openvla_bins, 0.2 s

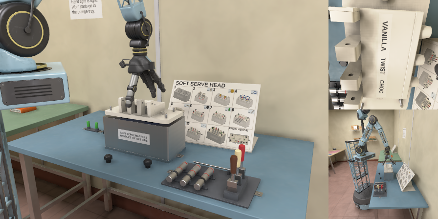R -93 -51 1149, 3 96 26, 50 -24 83, 152, tips 0 -94 176, 30 125 157, 0 91 178, -30 125 156. Base. Camera 486, -3 -96 -26

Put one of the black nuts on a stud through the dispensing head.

108 114 130 128 109 122 255 128 128 128 128 128 128 128 128 128 128 128 128 128 128 128
